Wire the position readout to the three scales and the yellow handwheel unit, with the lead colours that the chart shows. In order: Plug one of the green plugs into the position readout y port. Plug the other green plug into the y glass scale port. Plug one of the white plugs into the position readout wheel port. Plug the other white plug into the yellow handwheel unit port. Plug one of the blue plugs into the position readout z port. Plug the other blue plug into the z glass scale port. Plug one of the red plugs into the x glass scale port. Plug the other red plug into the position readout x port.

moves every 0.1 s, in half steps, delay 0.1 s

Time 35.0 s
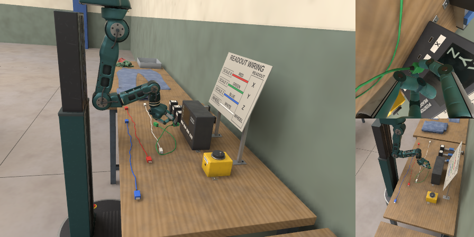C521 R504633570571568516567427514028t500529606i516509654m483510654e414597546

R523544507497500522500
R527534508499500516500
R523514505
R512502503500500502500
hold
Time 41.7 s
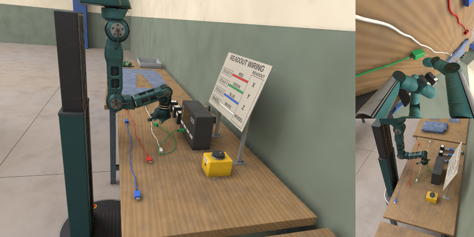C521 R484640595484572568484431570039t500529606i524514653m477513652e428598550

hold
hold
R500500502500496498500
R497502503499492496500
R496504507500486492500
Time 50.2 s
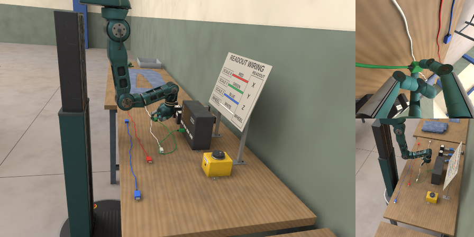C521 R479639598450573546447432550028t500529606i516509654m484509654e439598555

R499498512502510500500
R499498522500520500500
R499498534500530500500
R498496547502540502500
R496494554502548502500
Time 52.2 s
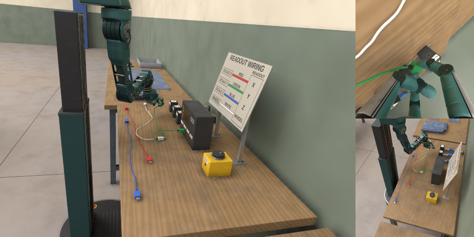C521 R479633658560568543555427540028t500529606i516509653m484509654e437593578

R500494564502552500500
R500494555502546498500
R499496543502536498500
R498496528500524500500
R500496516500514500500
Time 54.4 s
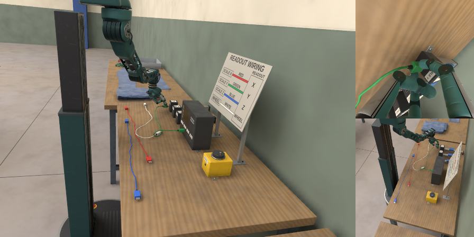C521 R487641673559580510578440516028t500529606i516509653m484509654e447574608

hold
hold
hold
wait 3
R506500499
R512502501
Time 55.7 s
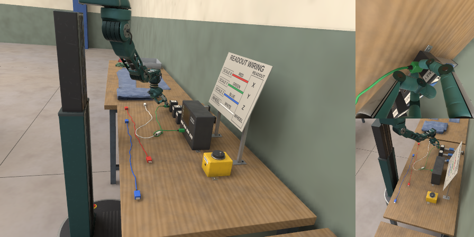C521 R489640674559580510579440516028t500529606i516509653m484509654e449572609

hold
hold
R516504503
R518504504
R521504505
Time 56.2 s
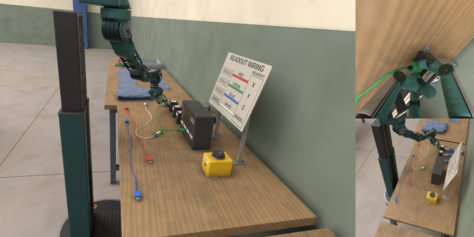C521 R490641674559580510579440516028t500529606i516509653m484509653e450571610

R523506505
R527506506
R529506506
hold
hold
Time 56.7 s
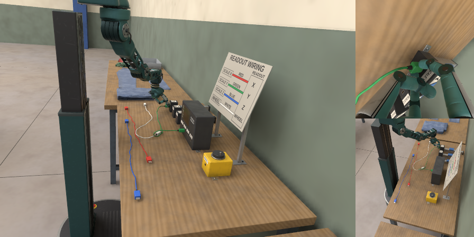C521 R491641674559580510579441516027t500529606i516509653m484509653e451569611

R514504503
R508502502
R502502500
R498500500
R496500499
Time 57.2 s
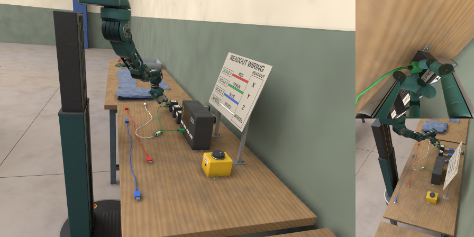C521 R491641674559580510579440516028t500529606i516509653m484509653e450571610

hold
hold
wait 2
Ri511506500m489506500
Ri512507499m488507499
Ri511507498m489507498
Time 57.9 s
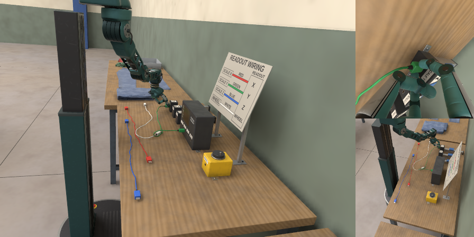C521 R490641674559580510579440516033t500529606i519511653m481511653e449571610

R500500500i507504500m493504500
Ri500500501m501500500
Ri497498501m503498501
Ri496498500m504498500
hold
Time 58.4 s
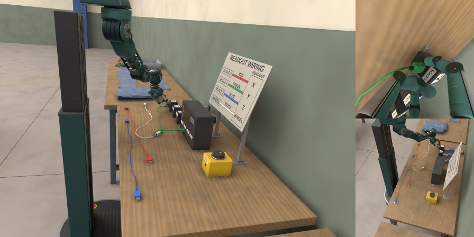C521 R490641674559580510579440516043t500529606i526515653m474515653e449571610

hold
R496490499501500496500
R490478498504498493500
R476468499505488489500
R465466502505476487500
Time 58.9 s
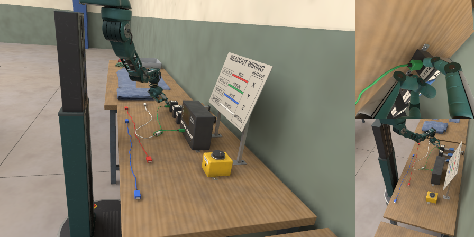C521 R488637674562577514575436517040t500529606i524514652m476514653e446576606

R459480509504462491500
R458498515501450494500
R459508520500444498500
R459510520500442498500
R457510519500442498500
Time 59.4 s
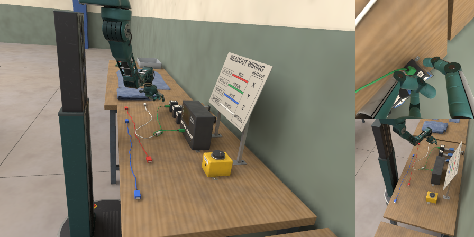C521 R477635679553573542557432546040t500529606i524514652m476514653e441583599

R457508519500442498500
R456508521502440500500
R458508522502440500500
R460508522500442500500
R460508522500442500500
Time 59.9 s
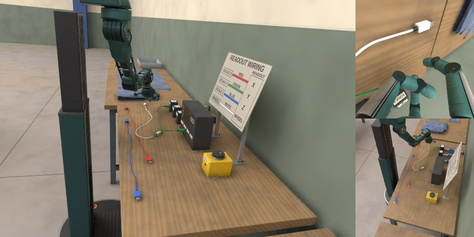C521 R464637686524573564525431568040t500529606i524514652m476514653e440584596

R458508522502442500500
R460508522502444500500
R465506519500450500500
R472504514500460500500
R481504510500472500500
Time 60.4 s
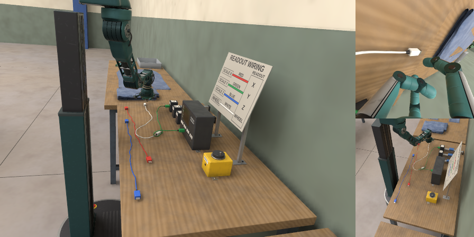C521 R454639691492572569491431572040t500529606i524514652m476514653e441582600

R489502506500484500500
R493500503502492500500
hold
R500500500500500500500
hold
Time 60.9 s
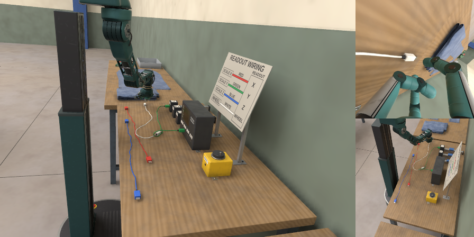C521 R452640692486572568486430570040t500529606i524514652m476514653e442581601

hold
R499510504496502499500
R498522508490502498500
R496534507490502498500
R499538506492502498500
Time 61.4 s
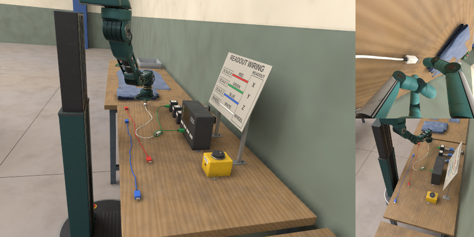C521 R452644693488575565486434574040t500529606i524514652m476514653e442577605

R500536502
R500526500498500500500
R500514498
hold
hold
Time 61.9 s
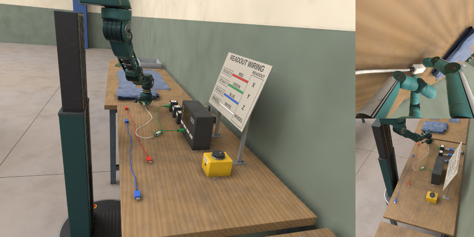C521 R452650693488577563486436575040t500529606i524514652m476514653e442574609

hold
Ri491495500m509495500
Ri484491497m516491497
Ri483490496m517490496
Ri483490493m518490493
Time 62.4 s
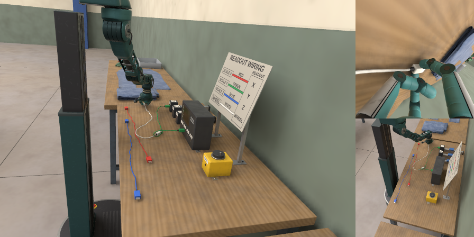C521 R452650693488577563486436575025t500529606i514508652m486508652e442574609

Ri482490492m519489491
Ri482489491m519489490
hold
hold
hold
R500492500
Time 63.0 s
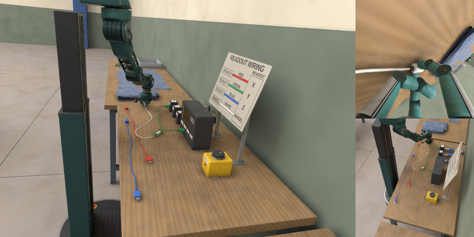C521 R452649693488577563486436575023t500529606i513508653m487508653e442574609

R500482500502500500500
R500468502506500499500
R500458500508500502500
R500460498506500501500
R500472498504500501500
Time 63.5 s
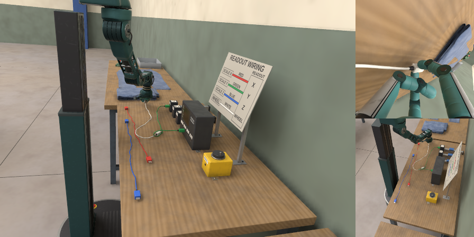C521 R452641693488574566486433573023t500529606i514508653m487508653e442579604

R500488500
hold
hold
hold
R505498489500502500500
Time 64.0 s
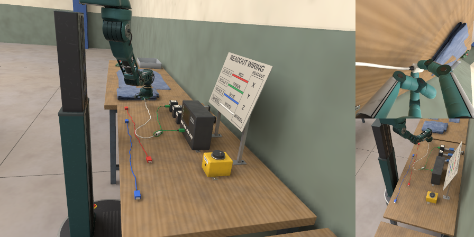C521 R452640693488573567486432572024t500529606i514508653m487508653e442579603

R510494475502506500500
R517490451502514500500
R524488428502520500500
R533484405502528500500
R541480390502532500500
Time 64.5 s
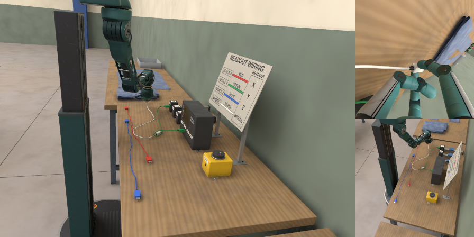C521 R457637678497572569497431572024t500529606i514508653m487508653e440589588

R545480381502534500500
R546482377502536498500
R546484377502536498500
R545484379502536500500
R545486379502536500500
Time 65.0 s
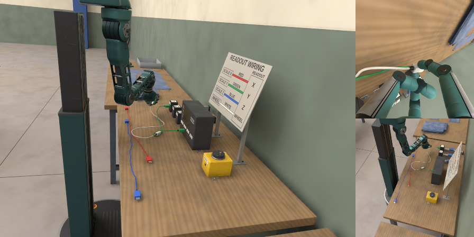C521 R468632649517571568518430569024t500529606i514508653m487508653e436597566

R546488377500536498500
R546490377500536498500
R546492377500536498500
R548494377502536498500
R547496379502536498500
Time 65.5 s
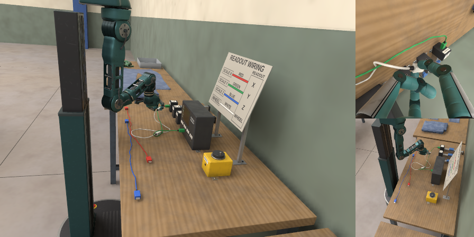C521 R482629613541570559540428557024t500529606i514508653m487508653e423598543

R547498379500538498500
R545500379500538498500
R548502377500536498500
R548504377501536496500
R549506380499538496500
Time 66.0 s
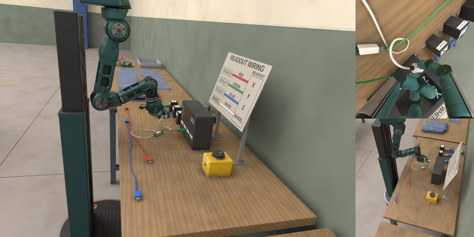C521 R494629579559568543556427540023t500529606i514508653m487507653e409596545

R549506380498538498500
R549508380498536498500
R546510383500534498500
R541510398500530500500
R535508416498526500500
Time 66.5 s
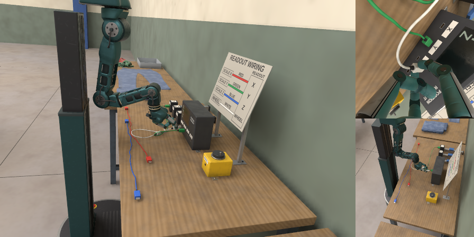C521 R506631548570567523564426520024t500529606i514508653m487507653e415597554

R525504442498518500500
R514502464498512500500
R505502485
hold
hold
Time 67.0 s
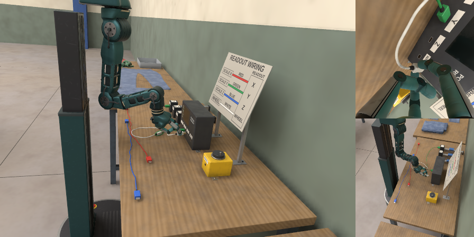C521 R510632539572567516565426515023t500529606i514508653m487507653e420598554

hold
R506510499499498504500
R512522501498498510500
R520538504497496516500
R525546506496494520500
R527536506497494516500
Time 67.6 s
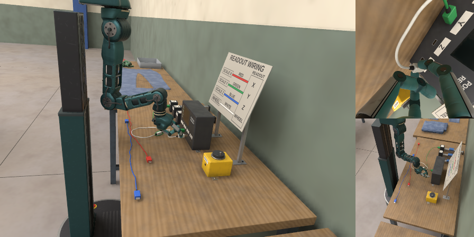C521 R512638540566573516571432518023t500529606i514508653m487507653e426598551

R523516505498498508500
R514504503
hold
hold
hold
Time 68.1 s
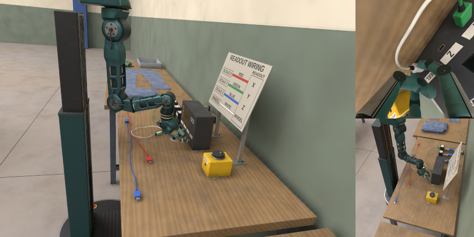C521 R516641541562577516574436519024t500529606i514508653m487507653e431598550

R506500501
R512500503
R514500503
R511500505
R513500505500498500500
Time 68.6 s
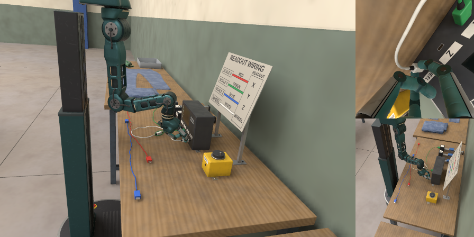C521 R518641541562577516574436519023t500529606i514508653m487507653e433598550

R518500504
hold
hold
hold
hold
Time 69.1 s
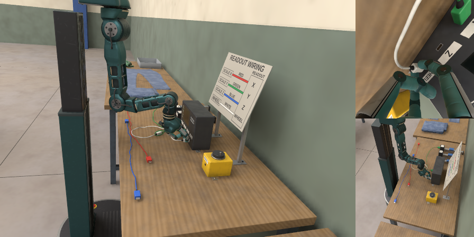C521 R519641541561577517575436520023t500529606i514508653m488507653e434598549

R514502503
R518502504
R521502505
R526502504
R530502505
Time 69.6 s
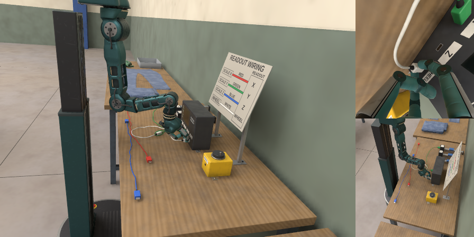C521 R520642541561577517575437520023t500529606i514508653m488507652e435598549

R532502505
hold
hold
R521502505
hold
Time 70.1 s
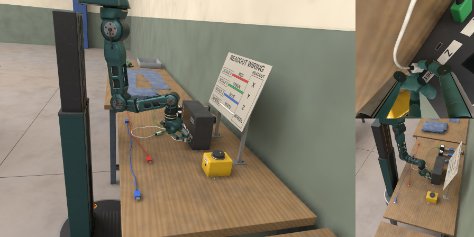C521 R521642542561577517575437520023t500529606i514508653m488507652e436598549

hold
R516502503
R510500502
R504500501
R500500500
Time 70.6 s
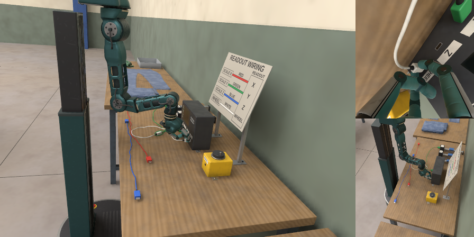C521 R521641541561577517574436520023t500529606i514508653m488507652e435598549

R498500500
hold
hold
Ri513507500m487507500
Ri511506498m489506498
Ri511506498m489506498
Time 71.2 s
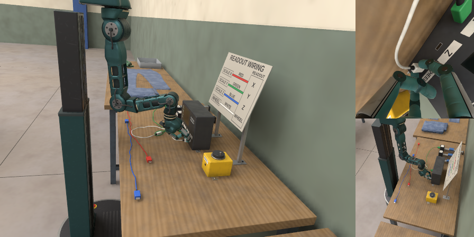C521 R520641541562577517574436520033t500529606i520512653m482511652e435598549

Ri507504500m491505500
Ri501501501m497502502
Ri499499501m500500502
hold
Ri498499500
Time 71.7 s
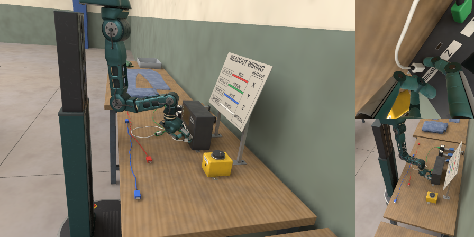C521 R520641541562577517574436520040t500529606i524514653m476514653e435598549

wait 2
R496490499
R490480498500502498500
R481468494501510494500
R473464492502520492500
R469476491501532496500
